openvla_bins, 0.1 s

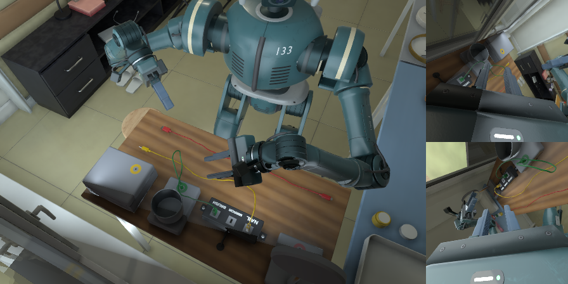R -121 -101 827, 49 86 13, -20 -3 98, 32. L -3 62 747, -79 20 58, -16 -98 13, 32. Base. Camera 936, -3 -55 -83

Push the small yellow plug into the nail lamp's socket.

119 116 129 113 118 125 73 114 127 139 123 130 132 73 128 128 128
